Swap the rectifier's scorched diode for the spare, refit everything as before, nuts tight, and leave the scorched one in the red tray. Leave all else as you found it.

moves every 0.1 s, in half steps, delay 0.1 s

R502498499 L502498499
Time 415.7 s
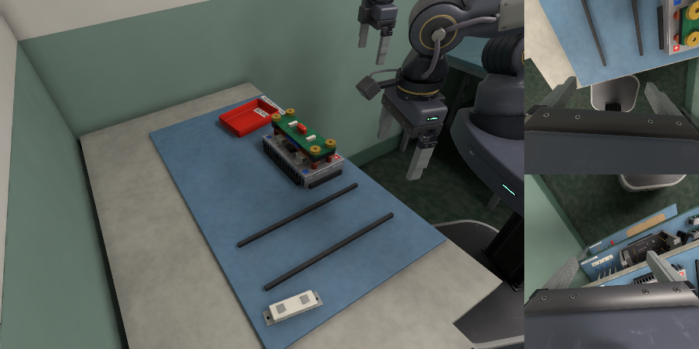C542 R572590461500600500514500401110e646508472 L559597362500600500486500599110e629514338

B502497502
B506491507
B511481514
B516472522
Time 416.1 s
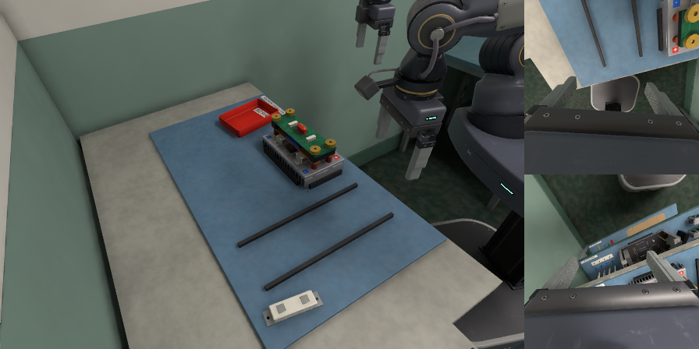C542 R568589462500600500516500401110e641508475 L557597363500600500484500599110e627514340

B522464528
B526458532
B530453537
B532448541
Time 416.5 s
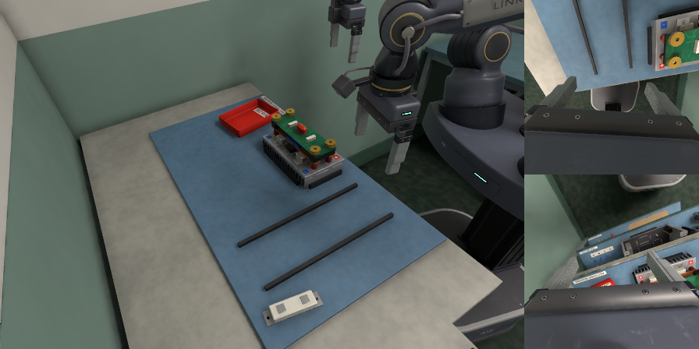C542 R547590467500600500526500403110e620508487 L547597368500600500474500597110e619514352

B534446543
B534446543
B534446542
B533447541
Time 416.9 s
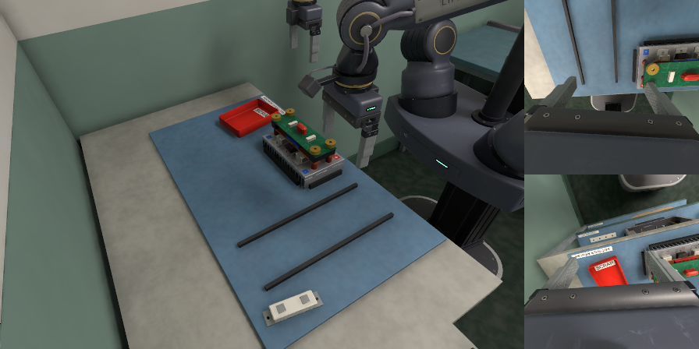C542 R520590471500600500538500408110e589508500 L532597372500600500462500592110e607514366

B530452538
B527456535
B523462529
B519470523
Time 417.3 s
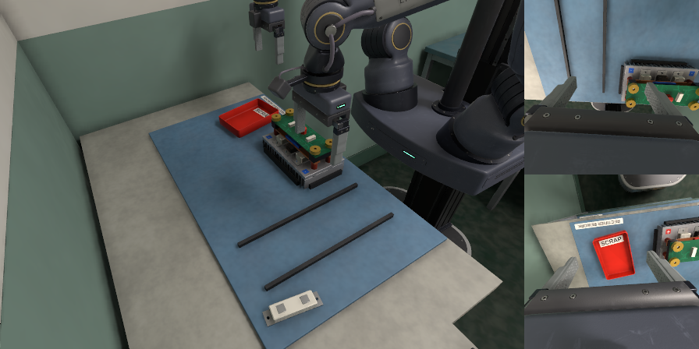C542 R498590471500600500548500412110e564508507 L521597374500600500452500588110e596514375

B514479517
B507488510
hold
hold
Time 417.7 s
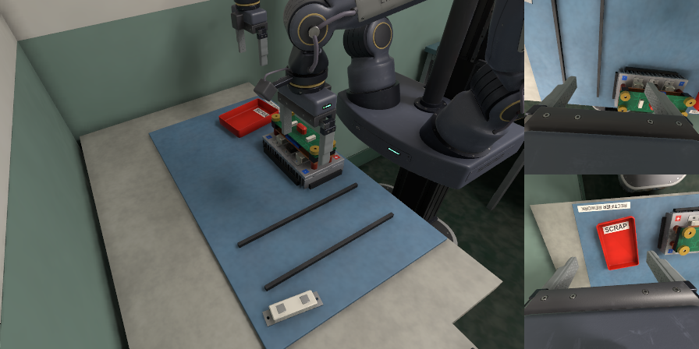C542 R491590470500600500551500414110e555508509 L517597374500600500449500586110e592514378

hold
hold
hold
hold
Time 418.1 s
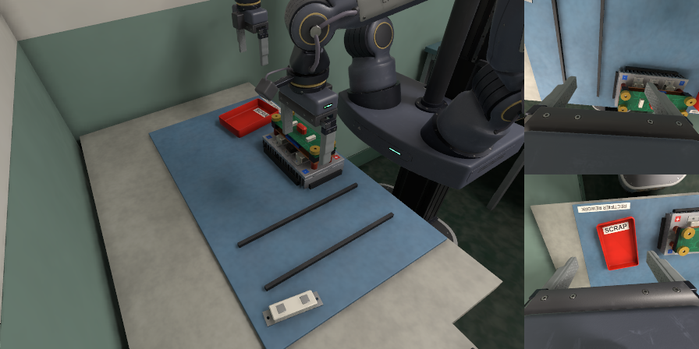C542 R491590470500600500551500414110e555508509 L517597374500600500449500586110e592514378

hold
R505500492500512500460 L507500506500528500460
R509502479500526500460 L513500512500558500460
R513506467500540500460 L516500515500578500460
R515508460500552500500 L519500521500594500500
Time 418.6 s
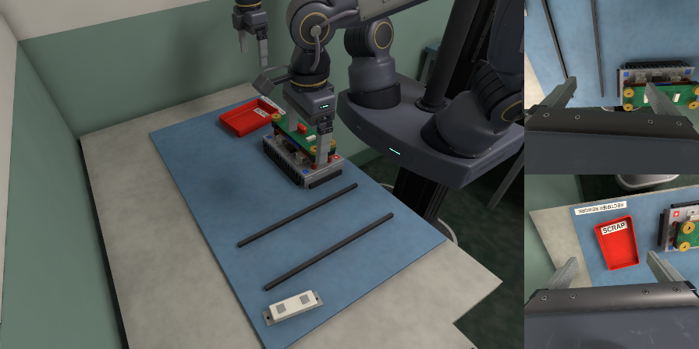C542 R492590467500600500539500408102e554508508 L519597376500600500476500597110e594514376

R517508455500558500460 L520500520500600500500
R517508455500560500460 L521502522500602500460
R517508455500560500461 L521502522500602500460
R516508453500562500500 L519502521500602500461
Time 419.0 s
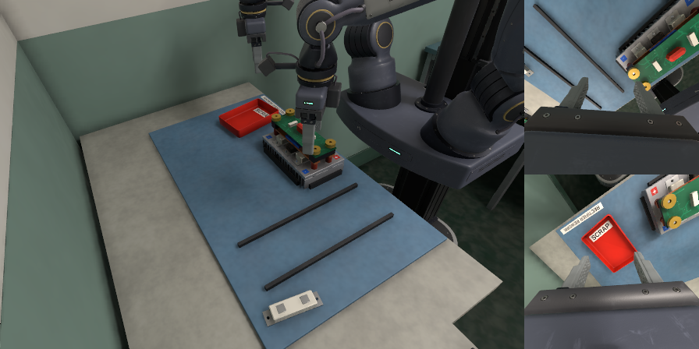C542 R495592457500600500496500400059e551508504 L523597380500600500550500587070e597514373

R516508453501562502500 L519502521500600500500
R518510452501562502500 L519502523502602499500
R519510454498560501500 L519502523500602500500
R517510455498560501500 L521502522500602500500
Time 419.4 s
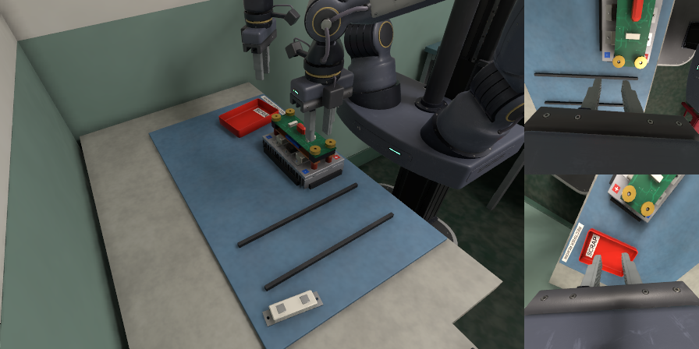C542 R499595447500600501451500413031e548508500 L526598385500600500596500527031e599514369

R517510455500560500500 L520502520500600500500
R517512455500562500500 L519504521500600500500
R517512455498562501500 L519504523500600500500
R517512455498560501500 L519504523500600500500
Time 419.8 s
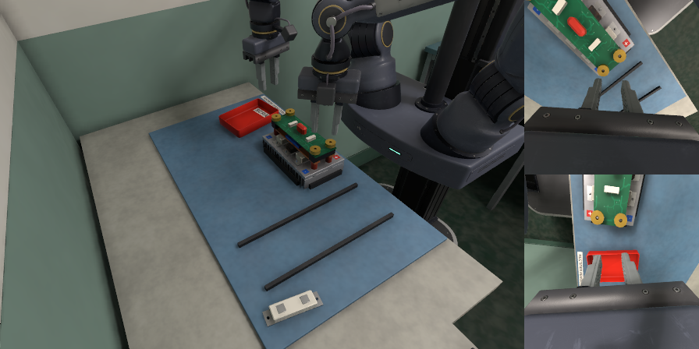C542 R502598437500600500417500444031e546509493 L530599390500600500588500452031e601515366

R516512458500556500500 L519506523500600500500
R514514463500550500500 L519508521500600500500
R512514474500538500500 L515510518502584499500
R507512485498524501500 L511512513500560500500
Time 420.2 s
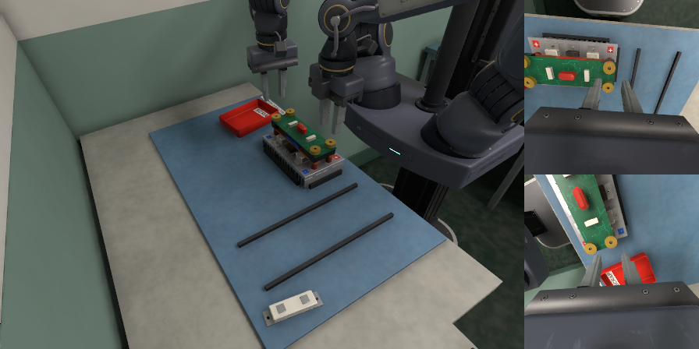C542 R505601428500600500402500481031e544509486 L534601394500600500532500405031e601517363

R503506492498510501500 L507506508500532500500
hold
hold
hold
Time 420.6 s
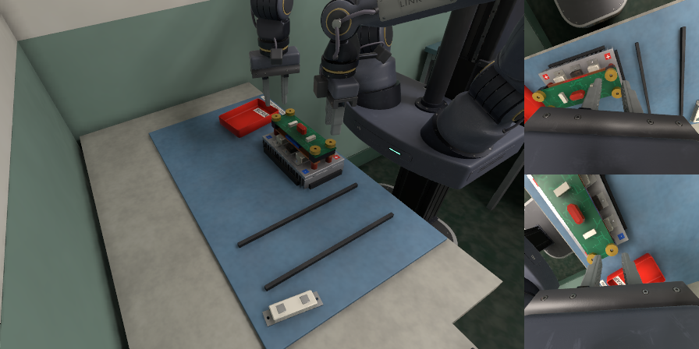C542 R505602426500600500401500488031e544509485 L535602395500600500512500401031e601517362

hold
R503498501
L503498501
R503496501
hold
R503498501
hold
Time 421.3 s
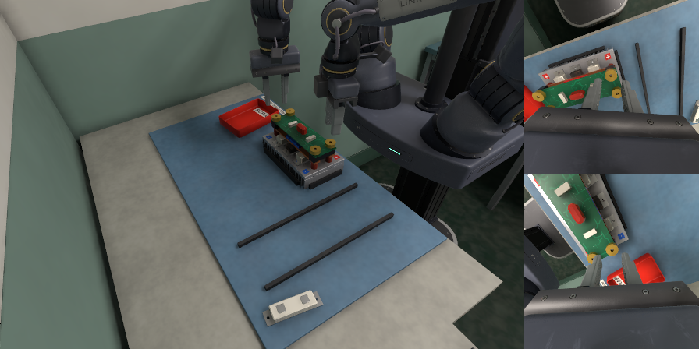C542 R505602427500600500401500488031e544509486 L535602395500600500512500401031e601517362

R503502501 L503502501
R501520502 L503520501
R501538502 L501538502
R501542502 L499540503
R500532500 L501532502
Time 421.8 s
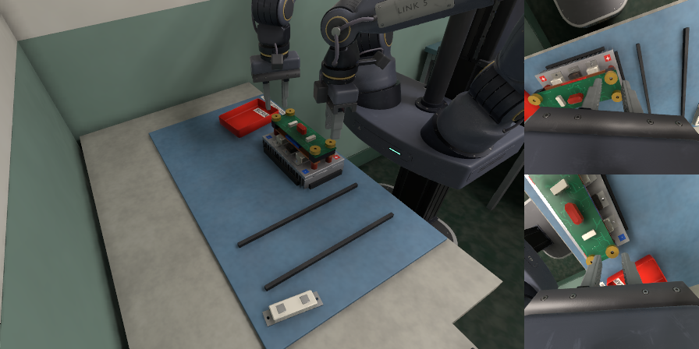C542 R505608427500600500401500488031e542510483 L535608396500600500512500401031e598519361

R503526501 L503526501
R501522502 L503522501
R501514502 L502514499
R503508501 L502506499
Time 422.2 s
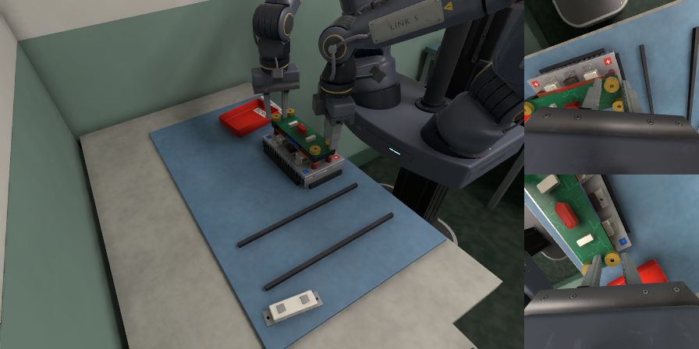C542 R505613427500600500401500488031e541511481 L535613396500600500512500401031e596520361

L503502501
L501500502
hold
R500498500501500502469 L502498499501500502469
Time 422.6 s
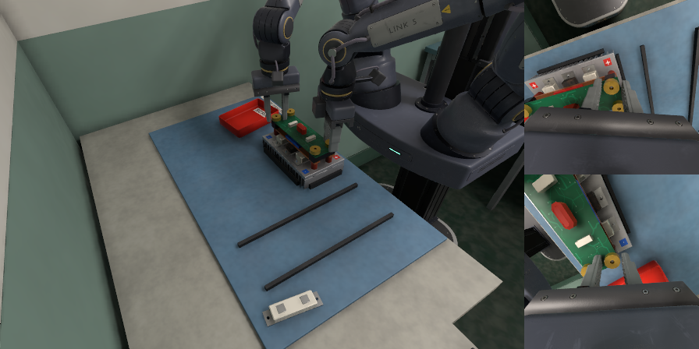C542 R505614427500600500401500488031e541511481 L535614396500600500512500401031e596520361

L503498501
L503500501500500500500
hold
hold
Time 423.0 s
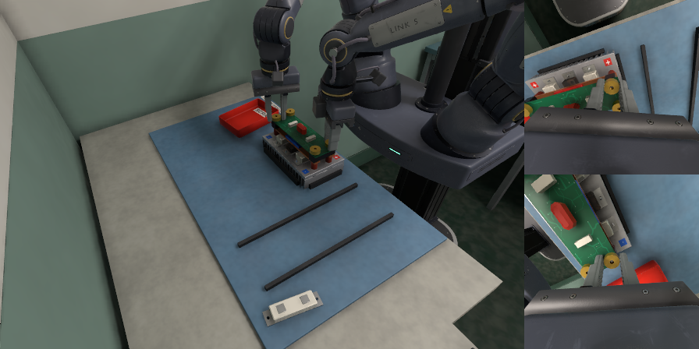C542 R505614427499600500401499488023e541511481 L535614396500600500512500401022e596520361

hold
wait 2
R503500501500454500500 L502500499500452500500
R503500501501406497500 L502500499500406500500
R503500501502388499500 L502500499500388500500
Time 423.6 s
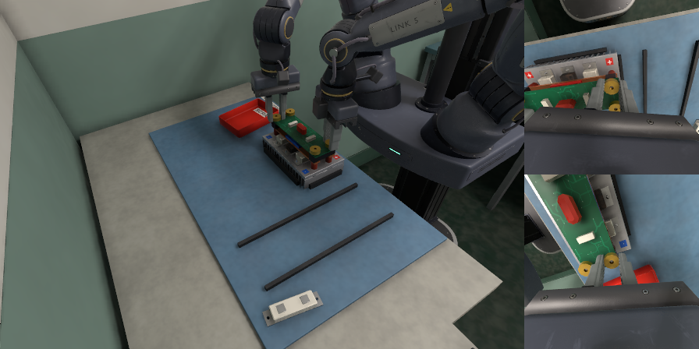C542 R505614427499600500411500454022e539512482 L535614396499600500546500411022e597518363

R503500501502390499500 L502500499500390500500
R503500501502388499500 L502500499500388500500
R503500501502390499500 L502500499500390500500
R503500501502390499500e478512515 L502500499500390500500
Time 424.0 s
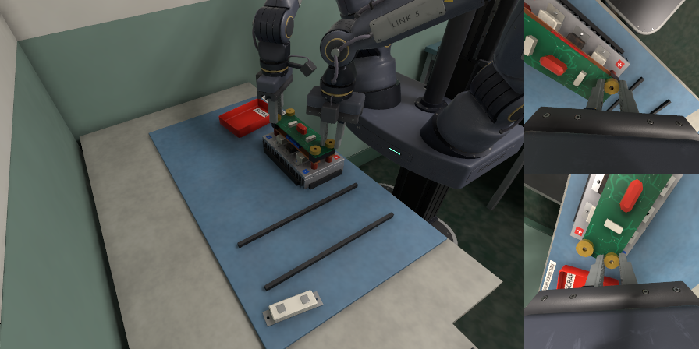C542 R505614427499600500475500403022e536513485 L535614396500600500597500475022e597515369

R503500501502390499500 L502500499502390499500
R503500501502388499500 L502500499502388499500
R503500501502390499500 L502500499500388500500
R503500501502390499500 L504500499500390500500
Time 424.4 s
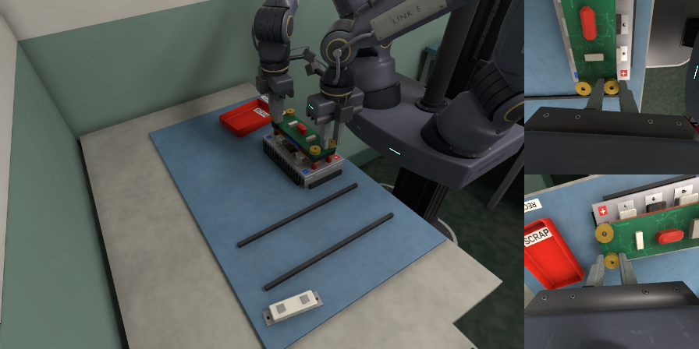C542 R505614427500600499555500417022e532515489 L535614396500600500583500556022e598513375

R503500501502388499500 L504500499500388500500
R503500501502390499500 L504500499500390500500
R503500501502390499500 L504500500500390500500
R503500501503386501500e477516513 L504500500500388500500
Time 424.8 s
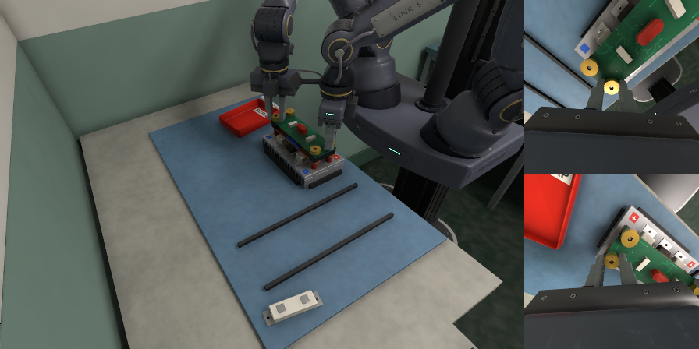C542 R505614427500600500599500486022e529518491 L535614396500600500513500599022e598511381

R503500501501388502500 L504500500500390500500
R503500501500388500500 L504500500502388499500
R503500501500388500500 L504500500502386499500
R503500501500390500500 L503500501500390500500
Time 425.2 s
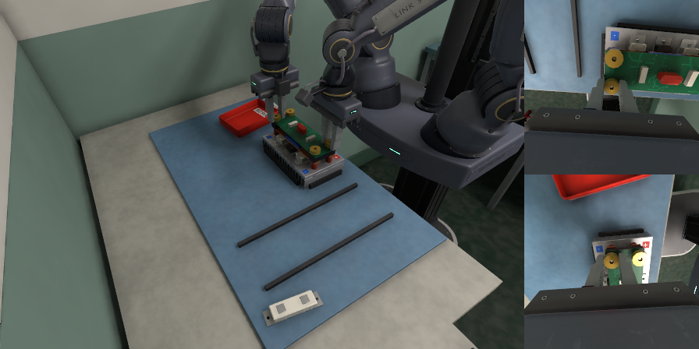C542 R505614427500600500576500565022e525521494 L535614396500600500435500576022e598509387

R503500501500388500500 L503500501500388500500
R503500501500390500500 L503500501500390500500
R503500501500388500500e475524514 L503500501500390500500
R503500501500390500500 L503500501500390500500
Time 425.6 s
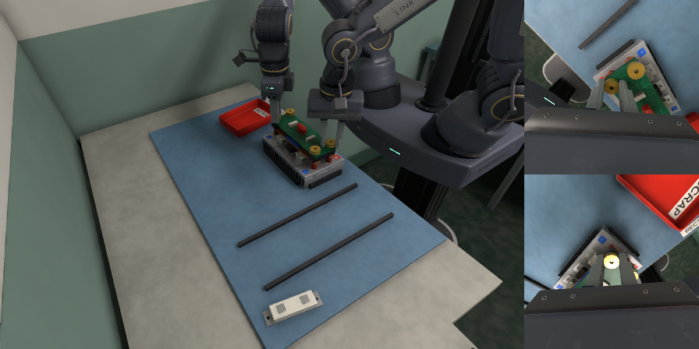C542 R505614427500600500502500600022e521525497 L535614395500600500400500502022e598508394

R503500501500388500500 L503500501500388500500e496500546
R503500501500388500500 L503500501500388500500
R503500501500396500510 L503500501500396500510
R503500501500434500509 L503500501500436500509
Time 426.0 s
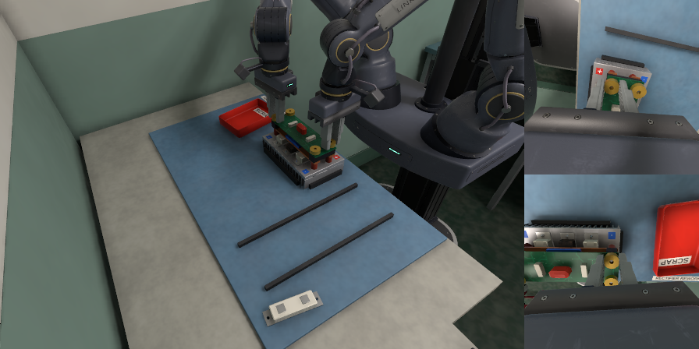C542 R505614427500600500428500569022e516530500 L535614396500600500431500427022e598508404

R503500501500484500500 L503500501500486500500
R503500501500544500500 L503500501500544500500
R502498499501590502500 L502498499500590500500
R503498497501608502500e517480487 L501498497501608502500
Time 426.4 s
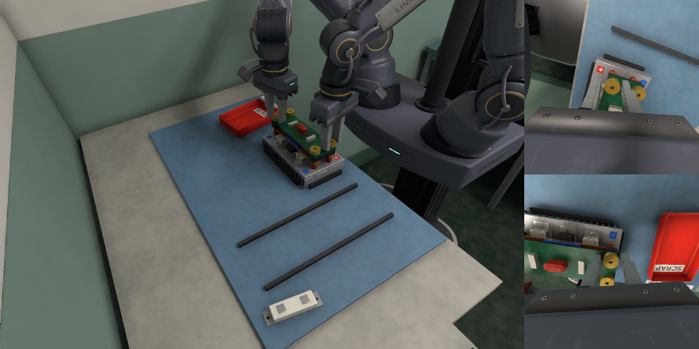C542 R505614427500600500446500584031e518528499 L535614396500600500415500447031e598508401

R504498499500612500500 L502498499501612502500
R503498501500612500500 L503500501500612500500
R500498500500612500500 L502498499498612501500
R502498499500612500500 L502498499500610500500
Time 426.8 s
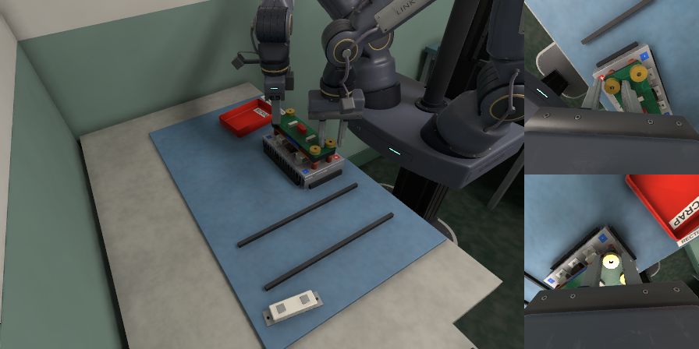C542 R505614427500600500528500596031e522524496 L535614396500600500404500528031e599508392

R502498499500612500500 L503500501500610500500
R503500501501612502500 L502500499500612500500
R503498501501612502500 L502498499500612500500
R502498499500612500500e514490491 L503498501500612500500
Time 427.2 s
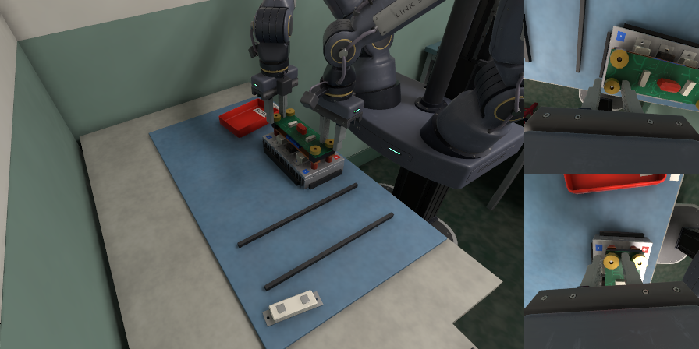C542 R505614427500600500591500542031e527519493 L535614396500600500458500591031e598510385

R502498499498610501500 L503500501500610500500
R501500502500610500500 L500500500500610500500
R503498501500612500500 L500498500500612500500
R502498499500612500500 L503498501500612500500
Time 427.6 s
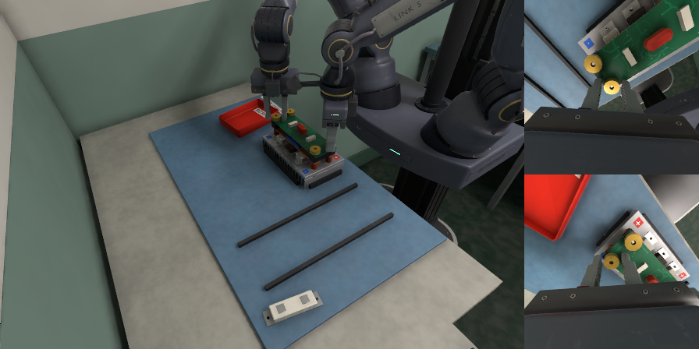C542 R505614427500600500592500461031e530517491 L535614396500600500539500592031e598512379

R503498501500612500500 L503498501500612500500
R503498501500610500500 L502500499500610500500
R502498499501608502500 L502500499501608502500
R502500499501610502500 L503500501501610502500
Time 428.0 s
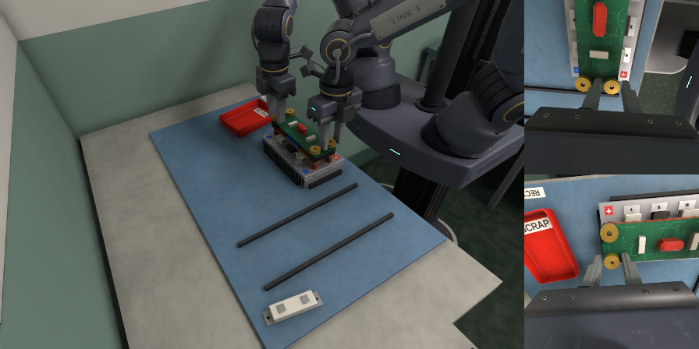C542 R505614427500600500531500405031e534515487 L535614395500600500595500531031e598514372

R503500501500610500500e509494490 L503498501498610501500
R503498501500610500500 L503498501498610501500
R500498500498610501500 L501500502500610500500
R502498499498612501500 L502500499500612500500
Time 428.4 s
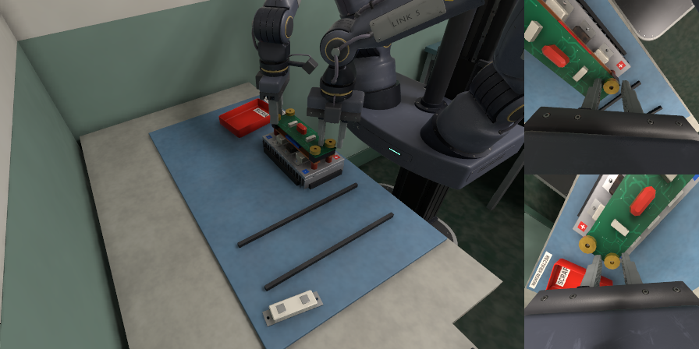C542 R505614427500600500450500413031e537513485 L535614396500600500586500450031e597516367

R503500501500612500500 L502498499500610500500
R503500501500608500500 L503498501500608500500
R502498499501598502469 L501500502500600500469
R503498501501564502500 L502500499500564500500
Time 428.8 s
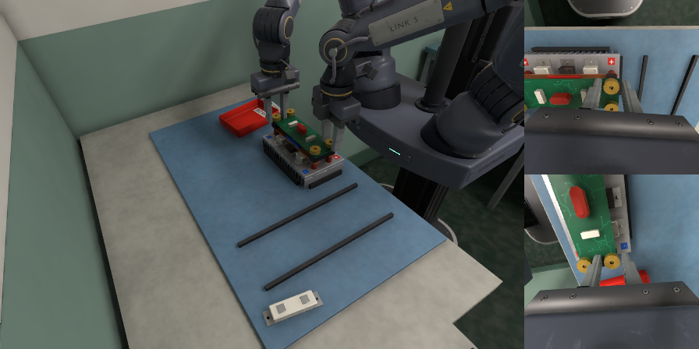C542 R505614427500600500403500477031e540511481 L535614396500600500523500403031e596520361

R503498501500526500500 L502500499500524500500
hold
hold
hold
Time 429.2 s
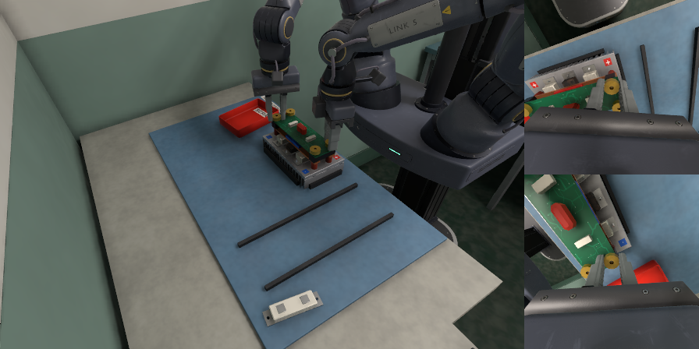C542 R505614427500600500401500488022e541511481 L535614396500600500512500401022e596520360

hold
R503500501500452500500 L503498501500454500500
R503498501500406500500 L503498501500406500500
R503500501500392500500 L503498501500392500500
R501500502500388500500e477510517 L502498499500388500500
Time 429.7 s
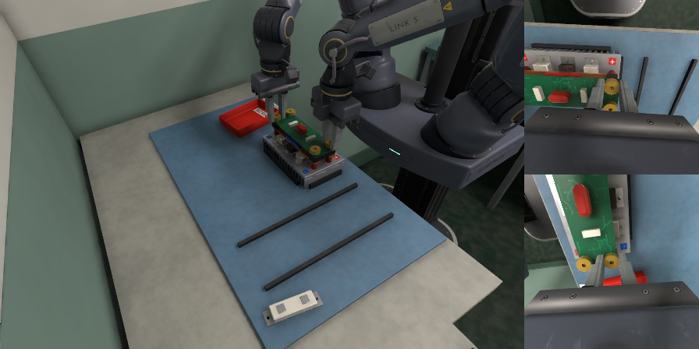C542 R505614427500600500422500437022e539512483 L535614396500600500563500422022e597518364

R501500502502390499500 L502498499500390500500
R501500502502390499500 L502498499500390500500
R500500500502390499500 L502498499500388500500
R500500500502390499500 L502498499500390500500
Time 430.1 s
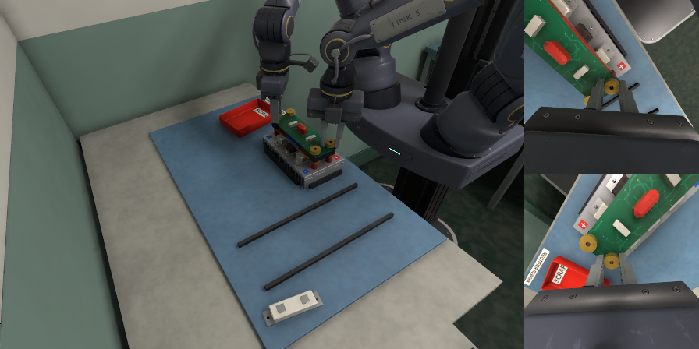C542 R505614427500600500496500400022e535514487 L535614396500600500600500496022e598515370

R500500500500390500500 L502498499500392500500
R500500500500388500500 L502498499500388500500
R500500500500388500500 L503498501500386500500
R502500499500390500500 L503498501500390500500
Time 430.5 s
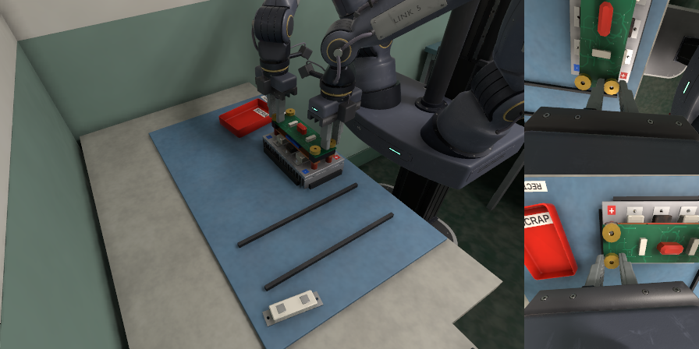C542 R505614427500600500572500430022e532516489 L535614396500600500570500572022e598512376

R502500499502388499500e477516513 L503498501500390500500
R502500499502390499500 L503498501500390500500
R502500499500388500500 L503498501500388500500
R502500499500388500500 L503498501502390499500
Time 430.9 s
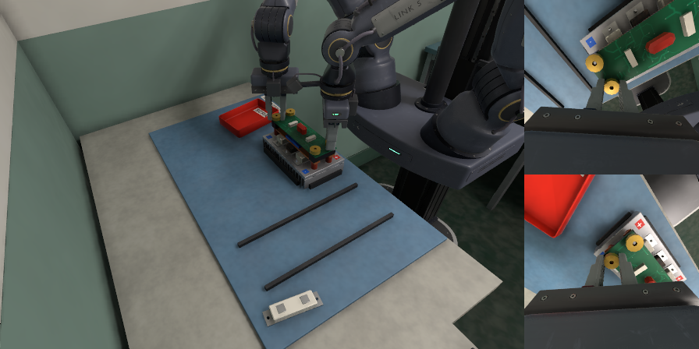C542 R505614427500600500600500507022e528519492 L535614396500600500493500600022e598510382

R502500499500388500500 L503498501502388499500e500492534
R502500499500390500500 L503498501500390500500
R502500499500388500500 L503498501500388500500
R502500499500390500500e475520514 L503498501500390500500
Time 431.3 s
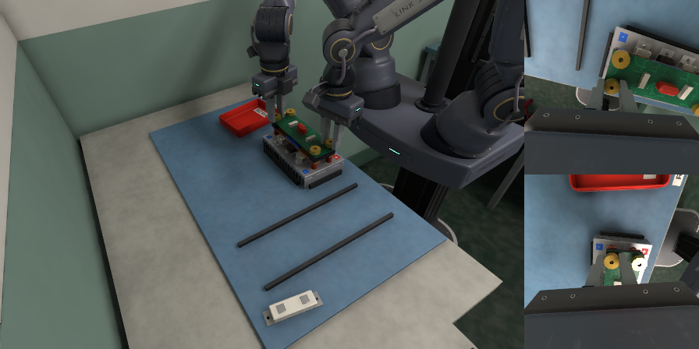C542 R505614427500600500560500580022e524522495 L535614396500600500420500560022e598509389

R502500499500390500500 L503498501500390500500
R502500499500388500500 L503498501501388502500
R502500499502390499500 L503498501501390502500
R503500501502388499500 L503498501500388500500
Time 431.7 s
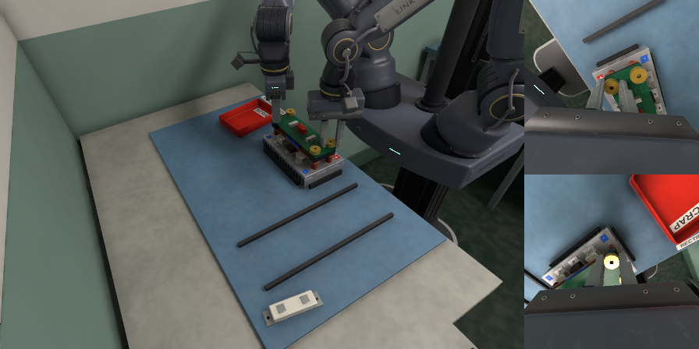C542 R505614427500600500480500598022e520526498 L535614396500600500402500479022e598508397

R503500501500390500500 L503498501500392500500
R503500501500398500510e475528512 L503498501500398500510
R503500501500436500509 L503498501500436500509
R503500501500482500500 L503498501500484500500
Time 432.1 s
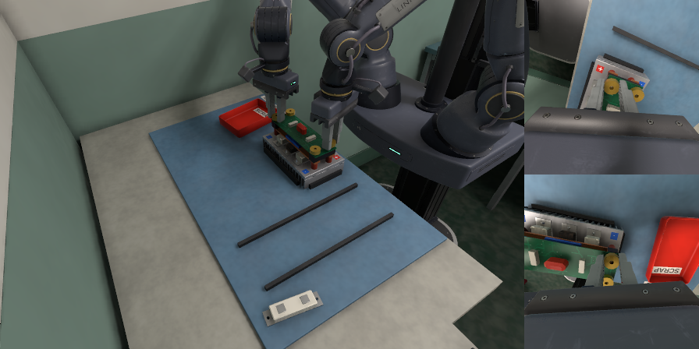C542 R505614427500600500422500562022e515530501 L535614396500600500438500422025e598508404

R503500501500544500500 L503498501500544500500
R503500501500592500500 L502500499500590500500
R502498499500608500500 L501500497500608500500
R502498499500612500500 L502498499500612500500
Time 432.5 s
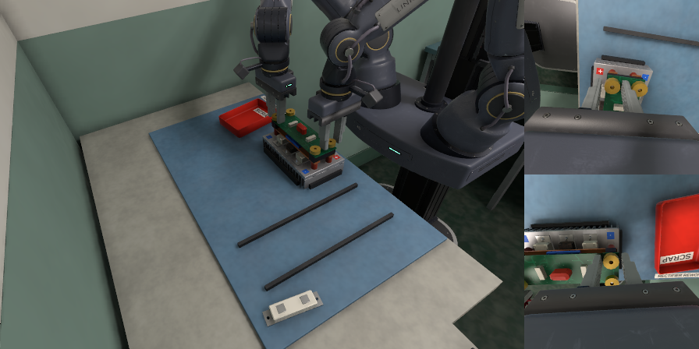C542 R505614427500600500465500594031e519527499 L535614396500600500406500465031e598508398

R502498499500614500500 L502498499500614500500
R502498499500610500500 L502498499501610502500
R502498499501610502500e517486487 L502500499500610500500
R503498501501610502500 L503500501500610500500
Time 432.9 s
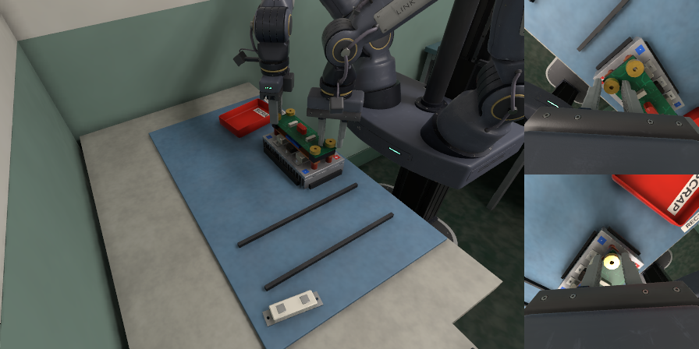C542 R505614427500600500547500588031e523522496 L535614396500600500412500547031e598509390

R503498501500612500500 L503498501500612500500
R502498499500610500500 L502498499500610500500
R502498499500612500500 L502500499500612500500
R502498499500612500500 L502500499500612500500
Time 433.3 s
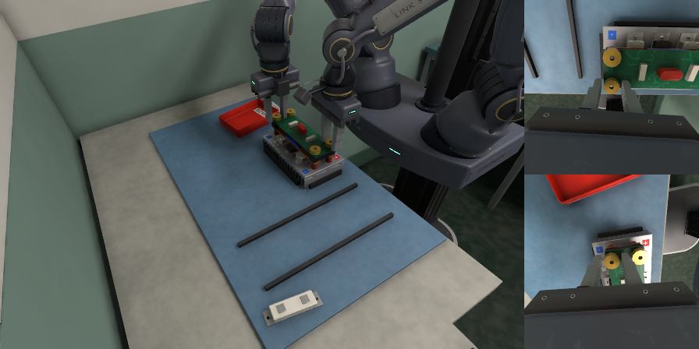C542 R505614427500600500597500523031e527519492 L535614396500600500477500597031e598510383

R503498501500612500500 L503498501500612500500
R503498501500612500500 L503498501500612500500
R503498501501612502500 L503498501500612500500
R502500499501612502500e511492489 L503500501501610502500
